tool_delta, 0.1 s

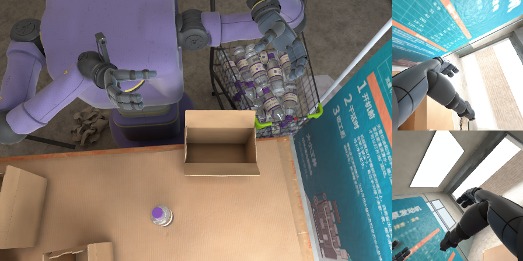R -109 525 300, 98 -13 -15, -19 -41 -89, 83, tips 17 -11 104, 26 92 107, 7 92 107. L 175 487 344, -33 -7 -94, -85 -41 33, 83, tips 17 11 104, 26 -92 107, 7 -92 107. Camera 1057, 0 93 35, 100 -1 0

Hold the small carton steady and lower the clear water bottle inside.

R489504498502497501482t500511501i500488500m500488500 L496493499494498509482t500489501i500512500m500512500
